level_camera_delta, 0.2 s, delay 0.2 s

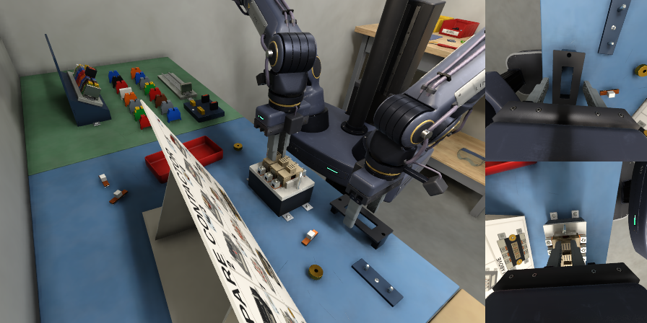R 96 373 519, 0 100 0, 84 0 54, 17. L 272 436 400, 0 100 0, -83 0 -55, 68. Camera 479, 3 61 79, 100 -5 0

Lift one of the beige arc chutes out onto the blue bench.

R500452501500500500495 L500496500
